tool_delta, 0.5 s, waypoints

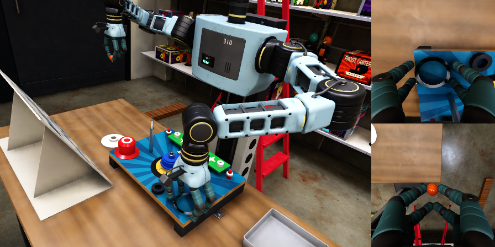R -263 313 1080, 0 100 0, -68 0 73, 16, tips 19 -17 131, 19 15 130, -19 6 128, -19 -6 128. L 53 471 450, 0 100 0, -69 0 73, 68, tips 19 42 131, 19 -42 131, -19 -42 131, -19 40 131. Base. Camera 534, 5 49 87, 99 -10 0

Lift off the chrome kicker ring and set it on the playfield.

R500500500499500499485t501510497i496484493m500493497r500507497 L500500484500500499495t499497501i500508499m500508499r500496501 B500500500
